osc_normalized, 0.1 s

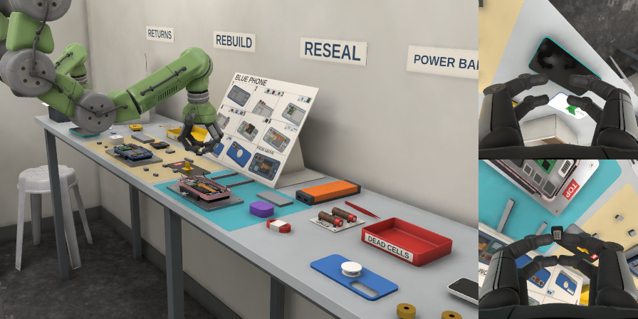R 496 -183 83, 11 9 -99, -64 77 0, 11, tips 18 -14 132, 18 13 131, -18 7 129, -18 -8 128. L 413 520 58, 14 11 -98, -61 79 0, 28, tips 18 22 130, 18 -22 131, -18 -22 131, -18 22 131. Base. Camera -260 -1421 485, 56 78 -28, 81 -58 0

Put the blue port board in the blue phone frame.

[0.000, 0.000, 0.000, 0.000, 0.000, 0.000, 1.00, 0.000, 0.000, 0.000, 0.000, 0.000, 0.000, 0.000, 0.000, 0.000, 0.000, 0.000, 0.000, 0.077, -0.028, -0.001, -0.008, 0.017, -0.196, 0.56, 0.000, 0.000, 0.000, 0.000, 0.000, 0.000, 0.000, 0.000, 0.000, 0.000, 0.000, 0.000, 0.000, 0.000, 0.000]
